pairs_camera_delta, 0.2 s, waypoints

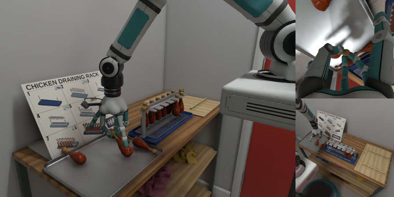R -128 129 794, -2 95 31, 66 -22 72, 15, tips 0 -17 146, 100 -32 140, 9 14 147, -8 11 146, -101 -33 139. Base. Camera 1234, 2 -95 -30

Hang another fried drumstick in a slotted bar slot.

position x=+15 y=-42 z=-18 rotation rx=-0.4 ry=+0.1 rz=-0.4 grip=-15 thumb thumb_x=+0 thumb_y=+5 thumb_z=-2 index index_x=-4 index_y=+1 index_z=+2 middle middle_x=-2 middle_y=-6 middle_z=-2 ring ring_x=+1 ring_y=-2 ring_z=-1 little little_x=+2 little_y=+1 little_z=+1 | base forward=+0 left=+0 turn_left=+0.0
